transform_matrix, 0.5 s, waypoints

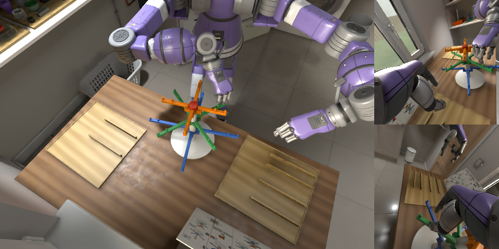R 397 38 245, -1 1 -100, 80 60 0, 14, tips 15 26 124, 15 67 125, 6 43 74, -10 40 66. L 561 239 318, -17 -21 -96, -46 88 -11, 25, tips 15 -19 125, 15 -75 125, 6 -44 74, -10 -40 66. Base. Camera 930 -16 918, -51 -8 -86, -14 99 -1
right matrix: -0.598 0.801 -0.006 0.397 0.801 0.598 0.014 0.038 0.015 0.004 -1.000 0.245; gripper: 0.014; thumb: 0.015 0.026 0.124; index: 0.015 0.067 0.125; middle: 0.006 0.043 0.074; ring: -0.010 0.040 0.066
left matrix: -0.872 -0.461 -0.165 0.561 -0.426 0.881 -0.205 0.239 0.240 -0.109 -0.965 0.318; gripper: 0.025; thumb: 0.015 -0.019 0.125; index: 0.015 -0.075 0.125; middle: 0.006 -0.044 0.074; ring: -0.010 -0.040 0.066
base: 0.000 0.000 0.000

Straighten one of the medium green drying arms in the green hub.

right matrix: -0.577 0.816 -0.003 0.388 0.816 0.577 0.001 0.050 0.003 -0.001 -1.000 0.199; gripper: 0.013; thumb: 0.015 0.027 0.124; index: 0.015 0.066 0.125; middle: 0.006 0.043 0.075
left matrix: -0.872 -0.461 -0.165 0.562 -0.426 0.881 -0.206 0.238 0.240 -0.109 -0.965 0.318; thumb: 0.015 -0.020 0.125; index: 0.015 -0.074 0.125; middle: 0.005 -0.044 0.074
